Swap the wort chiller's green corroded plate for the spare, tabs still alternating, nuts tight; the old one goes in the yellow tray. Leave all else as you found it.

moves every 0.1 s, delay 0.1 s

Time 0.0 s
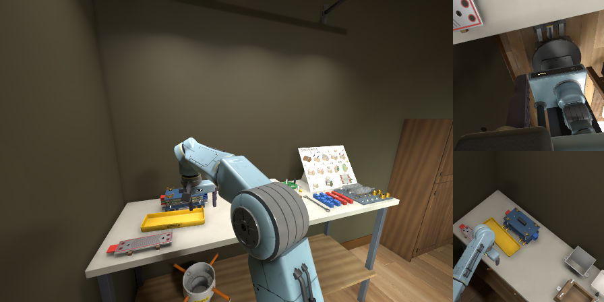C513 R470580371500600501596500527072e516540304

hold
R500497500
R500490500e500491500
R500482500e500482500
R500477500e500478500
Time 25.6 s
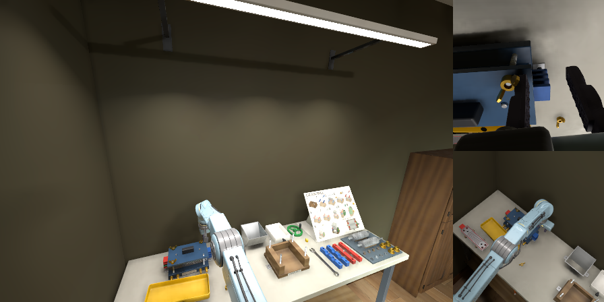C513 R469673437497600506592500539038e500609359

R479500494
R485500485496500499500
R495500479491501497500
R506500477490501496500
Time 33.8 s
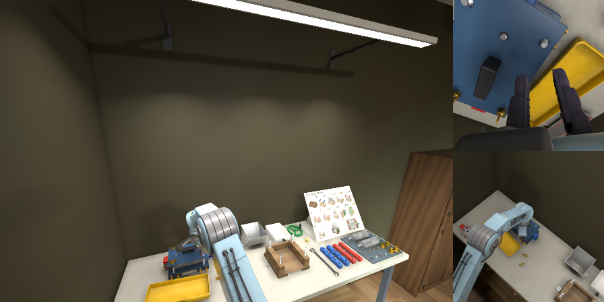C513 R460666413494599512581512442025e492577341

R453494519504507505500
R454495519503507505500
R460498516503506505500
R467501513503505504500
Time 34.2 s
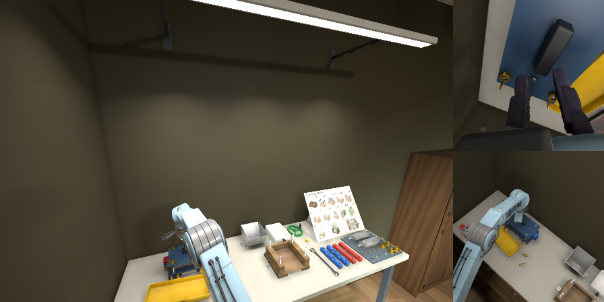C513 R440663421489598518573520435025e483590343

R476502510502504503500
R482505508502503502500
R488510506501501502500
R492511503
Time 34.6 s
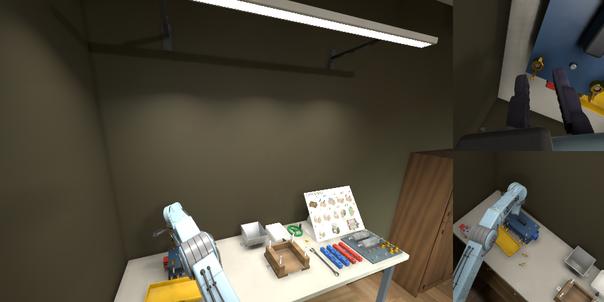C513 R428664425486597522568525431025e478602345

R497508502500501501500
hold
hold
hold
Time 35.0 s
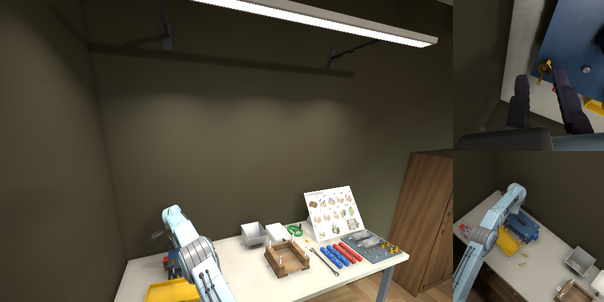C513 R426667426485596522567526430025e477607347

R500505500
R500510499500499499500
R500513499499499499500
R500511499499500499491
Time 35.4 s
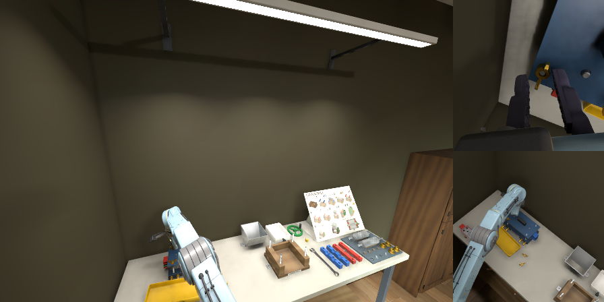C513 R426670426485597522568526431025e477608347

R501508499499498499500
R501504498500492498500
R500502498502478495500
R497501499505464492500
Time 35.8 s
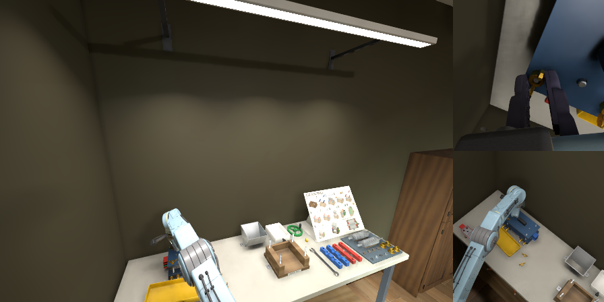C513 R427673425486597520574523437017e477609347

R498502497505457491500
R498502496505455491500
R498503496505454491500
R499503495505453491496
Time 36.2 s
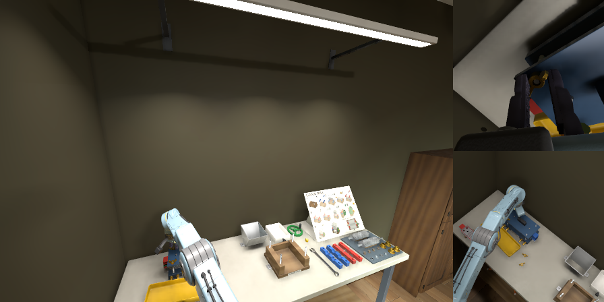C513 R426673424487597519599514493019e478610348

R500503496504455491500
R501503496503458491522
R501502497502474495500
R500502499501490498500
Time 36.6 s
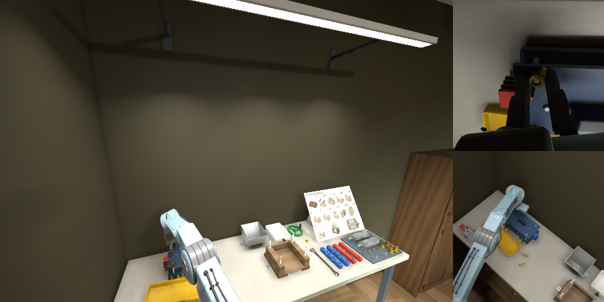C513 R426673423489598517585501553019e479610348

hold
R501500501500500500500
hold
R502500499499500500500
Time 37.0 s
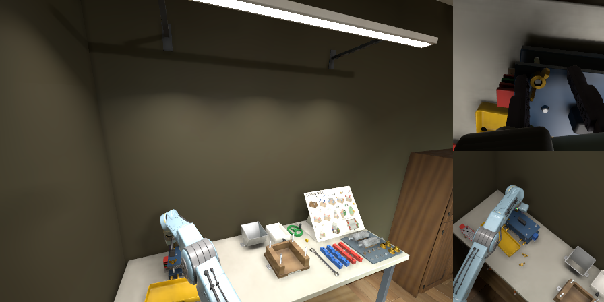C513 R426674423489598517583500556039e479610348

R508500493496500497500
R515499489492500495500
R519499497494500496500
R520500509
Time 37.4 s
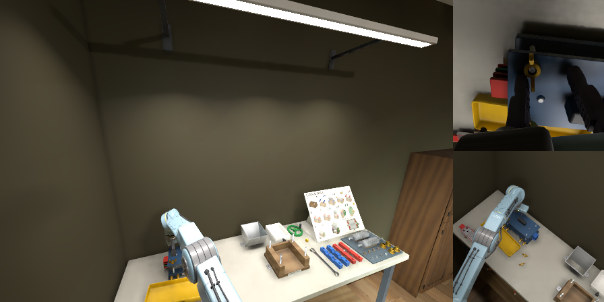C513 R430674420493599510583501556039e479609349

R512500518504501502500
R502500523509501505500
R490499520511500506500
R482499514510500506500
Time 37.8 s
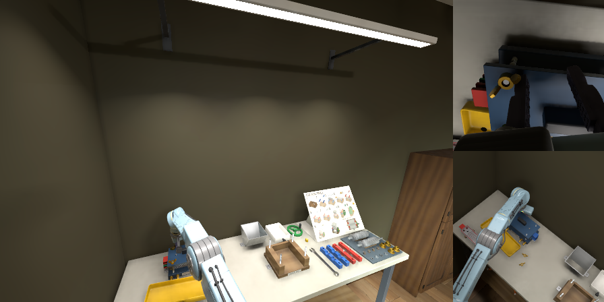C513 R433674427489598517583500556039e482609351

R479499502506500505500
R480500491501500502500
R489499483496500498500
R499500478492500495500
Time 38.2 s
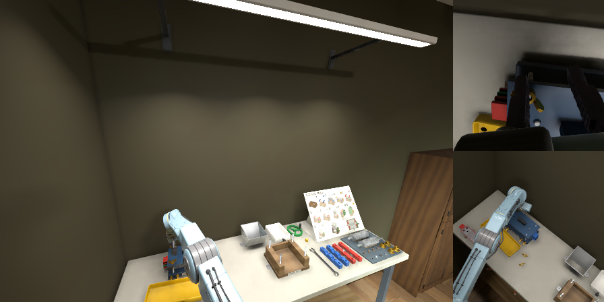C513 R425673427484596523583500556039e480610349

R510500478489500493500
R518500484490500493500
R520501497494500495500
R520500509
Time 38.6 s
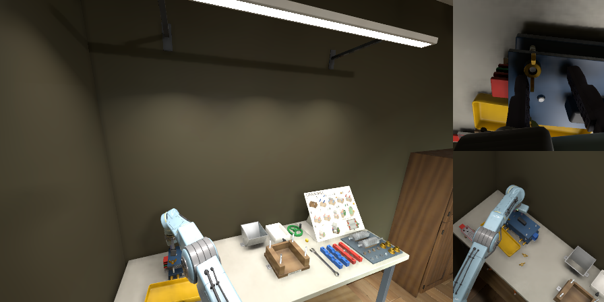C513 R430673420493599510583500556039e479609348

R511499518504500502500
R501499522509500505500
R490499520510500507500
R484500516510500507500
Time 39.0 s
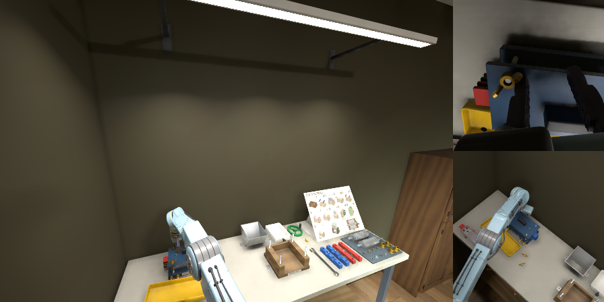C513 R433673427489598517583499556039e482609351

R480500504506500505500
R479500490
R488499482496500498500
R498499478492500495500
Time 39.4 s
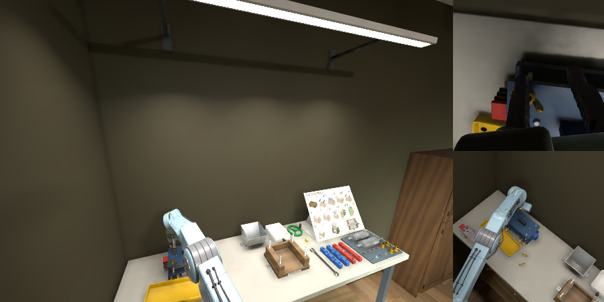C513 R426673427484596523583500556039e480610349

R510501477489500493500
R518499484490500493500
R520500497493500495500
R519500509498500498500
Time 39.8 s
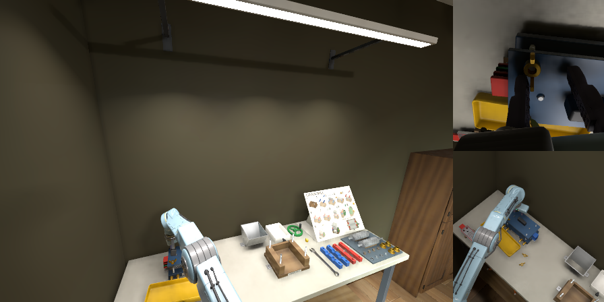C513 R430673420493599510583500556039e479609348

R512500517504500502500
R501500522509501505500
R490500520511501507500
R483499515510500507500
